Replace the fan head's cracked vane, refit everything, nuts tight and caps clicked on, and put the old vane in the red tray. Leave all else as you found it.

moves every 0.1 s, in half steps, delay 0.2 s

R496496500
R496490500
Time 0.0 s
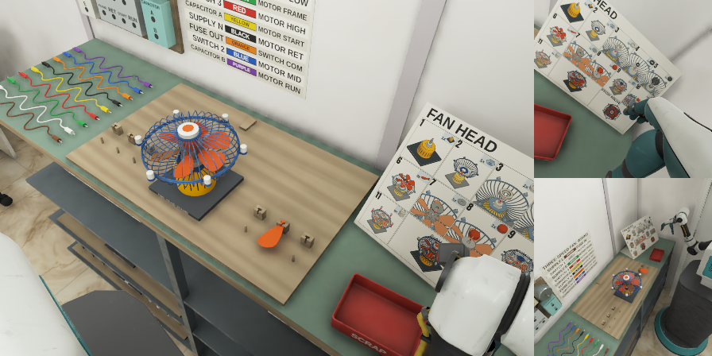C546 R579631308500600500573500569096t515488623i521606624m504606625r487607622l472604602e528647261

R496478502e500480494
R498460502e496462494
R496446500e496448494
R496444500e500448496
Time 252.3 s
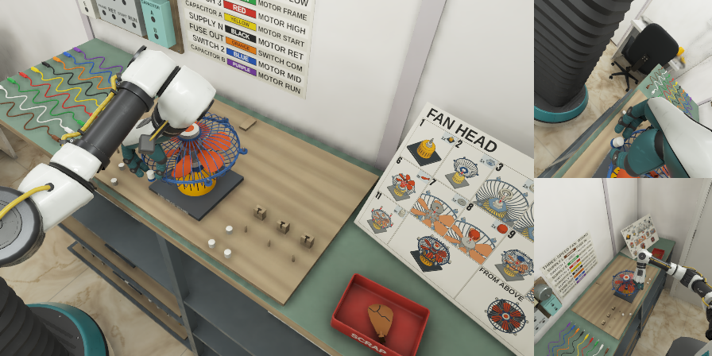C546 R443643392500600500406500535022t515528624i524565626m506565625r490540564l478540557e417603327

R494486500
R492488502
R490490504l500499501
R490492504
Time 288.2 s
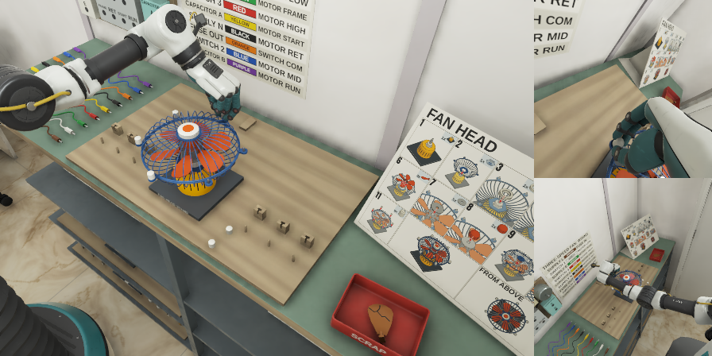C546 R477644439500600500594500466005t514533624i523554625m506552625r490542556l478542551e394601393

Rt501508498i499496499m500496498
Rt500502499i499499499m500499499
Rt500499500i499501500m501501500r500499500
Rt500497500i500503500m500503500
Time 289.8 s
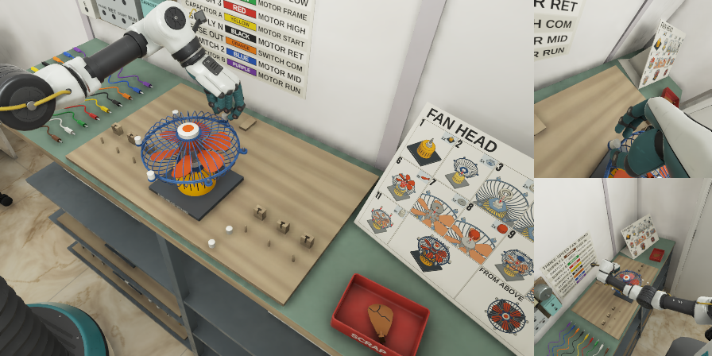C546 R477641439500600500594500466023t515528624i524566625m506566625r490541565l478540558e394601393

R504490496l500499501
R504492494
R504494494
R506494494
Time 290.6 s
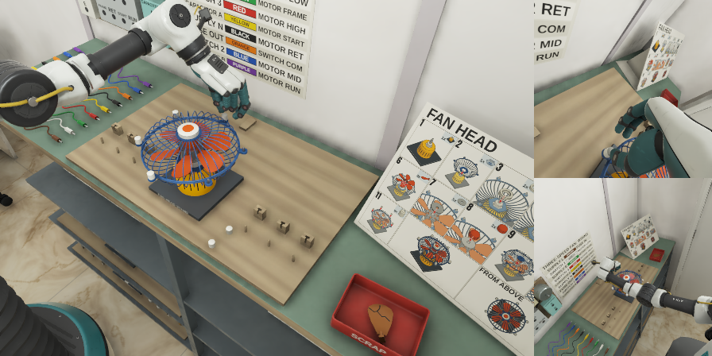C546 R480640438500600500594500466023t515528624i524566625m506566625r490540566l479539560e396598392

R500502496
R498506496
R496504498
R496508498
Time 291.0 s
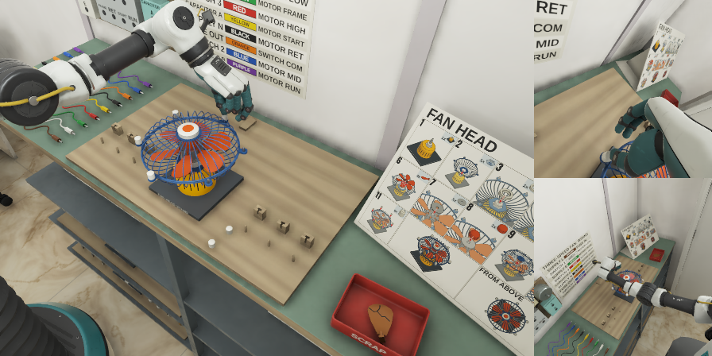C546 R481641437500600500594500466023t515528624i524566625m506566625r490540566l479539560e397598392

R496512498
R496516498
R496518498t500500501
R496522498
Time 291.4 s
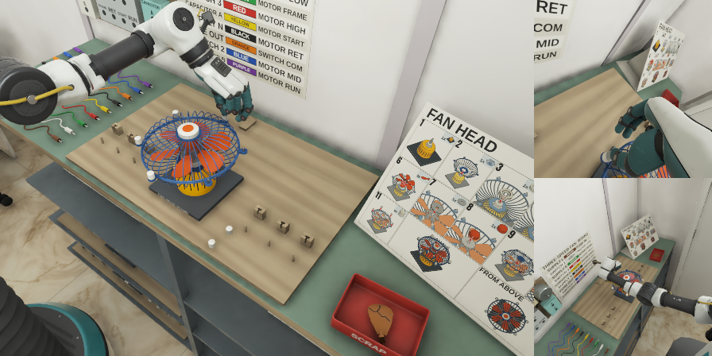C546 R481641437500600501594500466022t515528624i524566625m506566625r490540566l479539560e397597392

R496526498
R496530498
R500500502500500500500t501499501
hold
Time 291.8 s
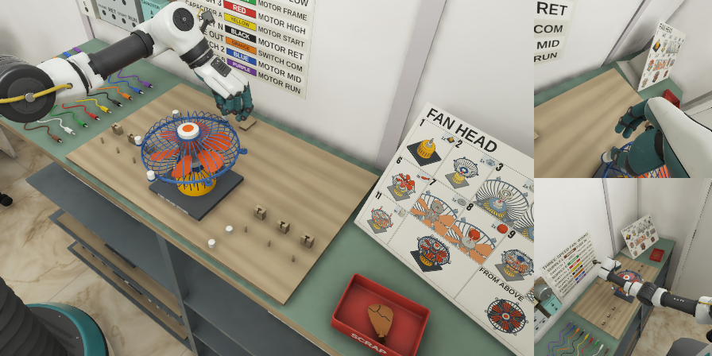C546 R481641438500600501594500466022t514529624i524566625m506566625r490540566l479539560e397596393

hold
hold
Rt503501499
Rt503501499
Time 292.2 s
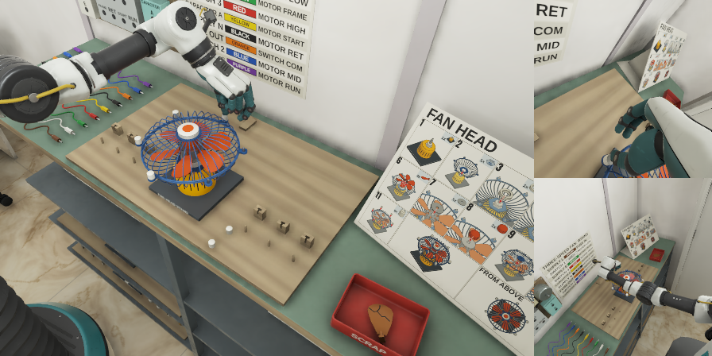C546 R482641438500600502594501466023t513527625i524566625m506566625r490540566l479539560e397597393

R496500498
R498496500
R498490500t503499500i500501500m500501500
R496474498500498500500
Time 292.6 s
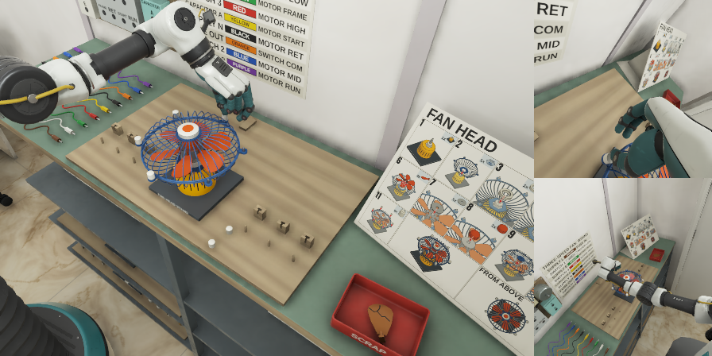C546 R482641438500600501594501466023t515528624i524566625m506566625r490540566l479539560e397597393

R496458494500494502500t500499500
R500456482502484506500
R503464470504474510500t498500500
R505472458504468512500
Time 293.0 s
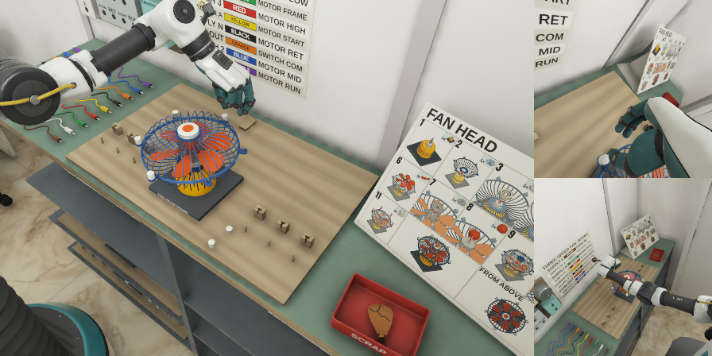C546 R482636437498600501595502469024t517527624i524566625m506567625r490540566l479539560e397597392

R505478454504466512500
R505482448504466510500
R503486446504464506500
R501492444502464504500
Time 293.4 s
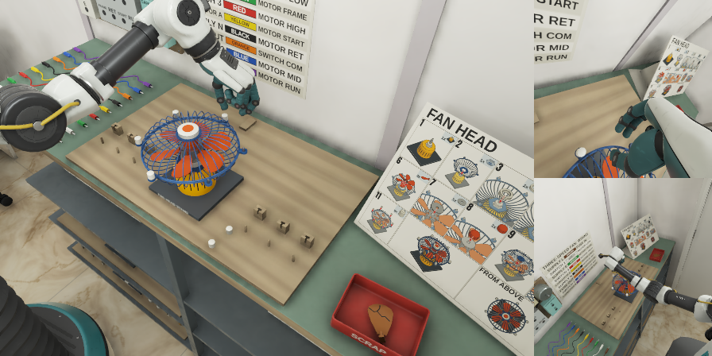C546 R483631427489599503599511496025t515527624i524566625m506567625r490540566l479539560e404604378

R499496444502464504500
R499498444500464504500
R499502444500464502500
R497508444500466500500
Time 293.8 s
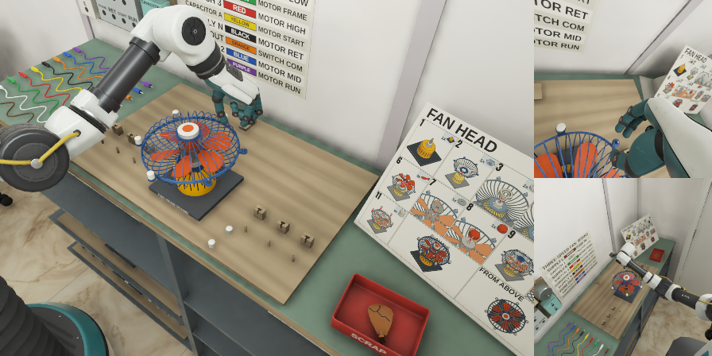C546 R484631415486599500596514523025t515527624i524566625m506567625r490540566l479539560e410609361

R493512444500464500500
R493516446500464500500
R493522446500464500500
R491530450500464500500
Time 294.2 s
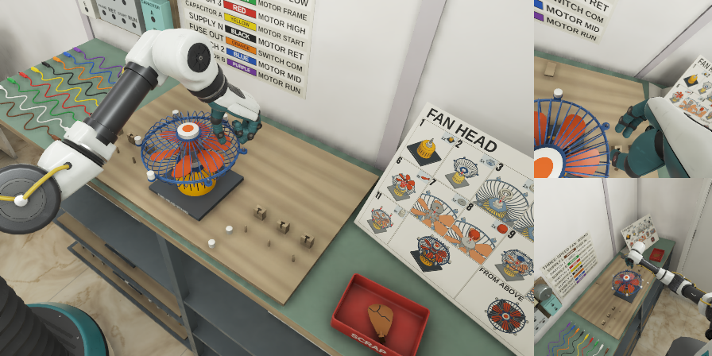C546 R483634403487599495587514548025t515527624i524566625m506567625r490540566l479539560e414608340

R493536452500464500500
R495548456502466500500
R495558462502466498500
R495566466504466496500
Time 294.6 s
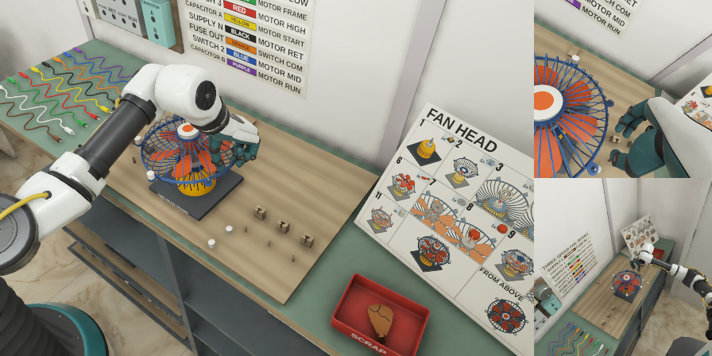C546 R482643393489599492571514569025t515527624i524566625m506567625r490540566l479539560e416601321

R495570468506466496500
R495574468508466494500
R494574472512466492500
R492564476512470490500
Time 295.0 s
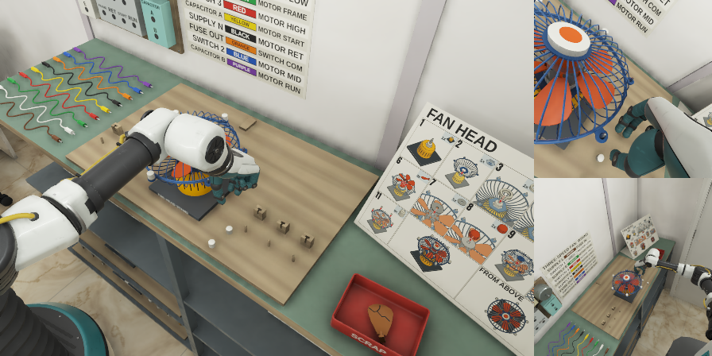C546 R482658386494600493551509586025t515527624i524566625m506567625r490540566l479539560e415599313

R492552480510476490500
R494530488506488494500
R496508496502496498500
hold
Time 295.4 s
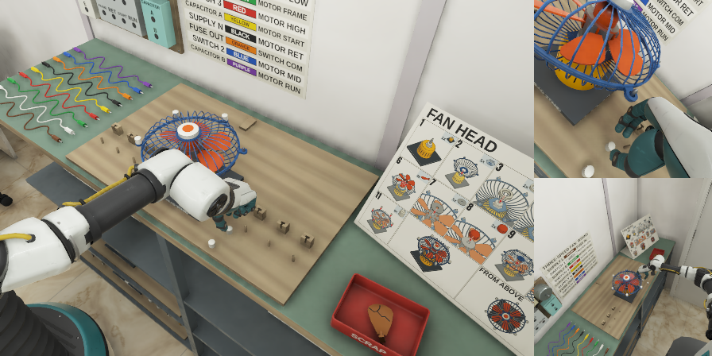C546 R481670382500600500536500593025t515527624i524566625m506567625r490540566l479539560e413601310

hold
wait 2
R498496502
R496498504
hold
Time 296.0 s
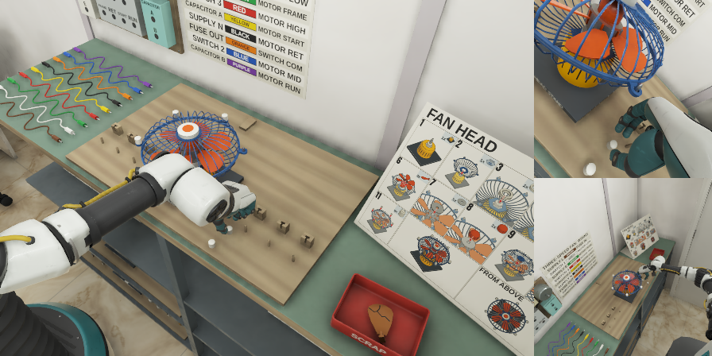C546 R481670382500600500536500593025t515527624i524566625m506567625r490540566l479539560e413601310

hold
hold
R498506500t500502500m500499500
R498518498t501506499i500497499m500497499r500501499l500501499
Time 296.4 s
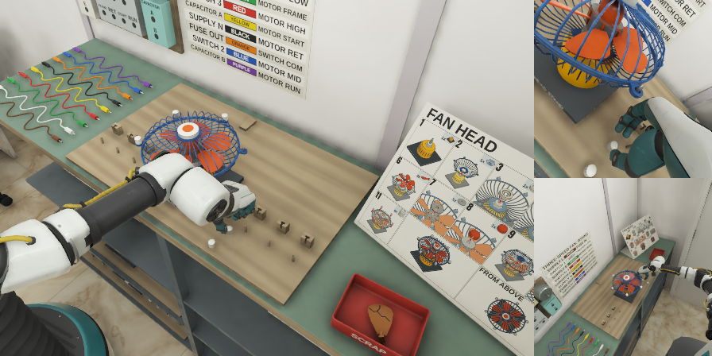C546 R481670382500600500536500593025t515527624i524566625m506567625r490540566l479539560e413601311

R496522498t500501500i500499500m500499500r500501500l501500500
R496520498t500505499i500497500m500497499r500500499l500500499
Rt500499500i500501500m500500501r500500501l500500501
R498502500t500504499i500499499m500498499r500500499l500500499
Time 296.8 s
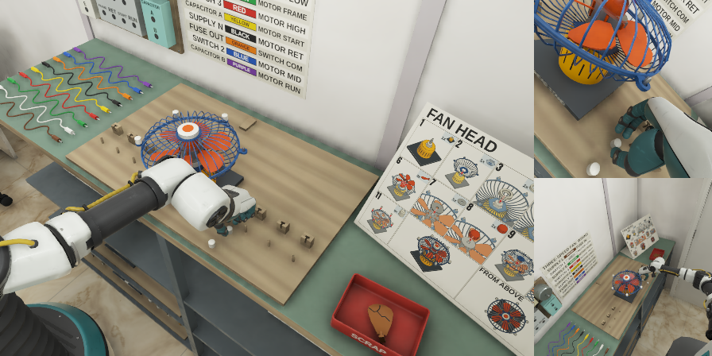C546 R481674382500600500536500593020t515530624i524565625m506565625r490541565l479539559e412605313

R498496500t500499500i500499500m500501500r500500501l500500501
Rt500504499i500497500m500498499r500500499l501500499
Rt500501501i500498501m500497501r500500501l500500501
Ri500497501
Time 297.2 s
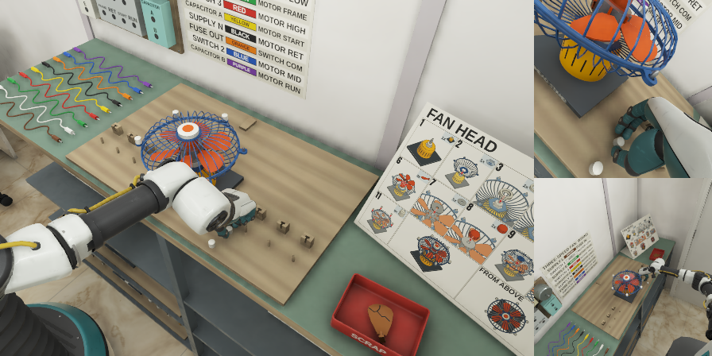C546 R481676382500600500536500593017t515532623i524564625m506564624r490540565l478539559e411605313

Rt500501502i500497501m500497501
Rt500503501i500495500m500495500
Rt500504500i500494500m500495500
Rt500506500i500493500m500495500
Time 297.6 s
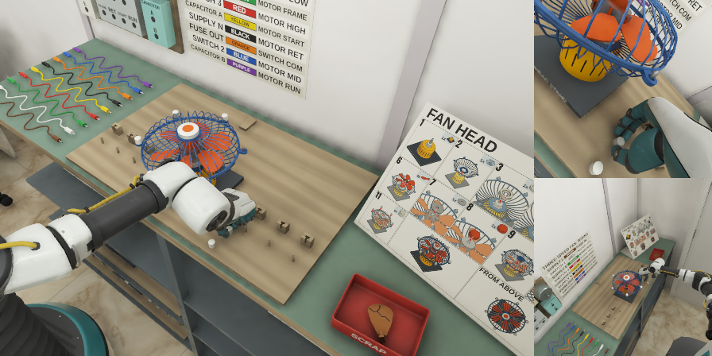C546 R481676382500600500536500593012t515534625i524560626m506560625r490540566l478539560e411605313

Rt500501499i500494499m500500499
Rt500505499i499498499m500498499
Rt500509497i499497498m500496498r500500498l501500498
Rt501513496m500494498r500500497
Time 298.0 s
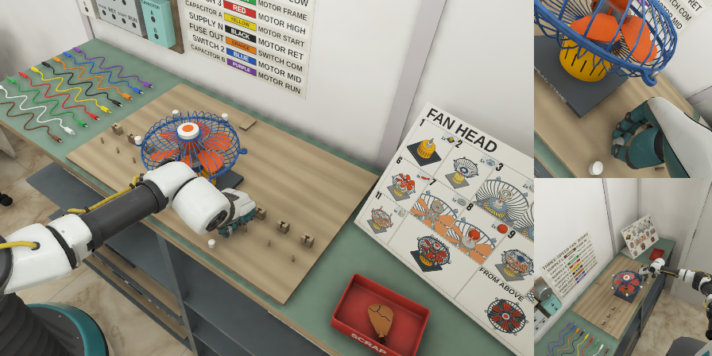C546 R481676382500600500536500593007t515534625i524555626m506558626r490540566l478539560e411605313

Rt501510497m500495498l501501497
Ri499496499r500500497l501500497
Rr500500497
Rm499494497r500500497l500500498
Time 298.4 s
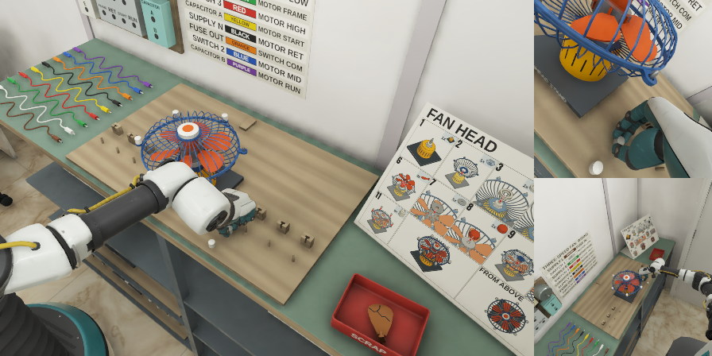C546 R481676381500600500536500593005t515536625i524556626m507558626r490540563l479540557e411605313

Rt501509497i499495498r500500497l500500498
Rl500500498
R498484502t501510497r500501497l500501498
R500464504m500495498l500501498
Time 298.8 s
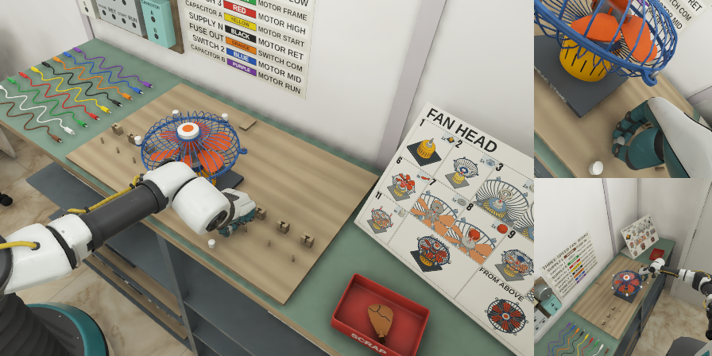C546 R481676382500600500536500593005t515536625i524555626m506557625r490540560l479539554e411605313

R506442514500502502500l500501498
R512424528500504506500t501511496r499501498
R515410538498504506500l500501499
R515402544498504504500m500494498
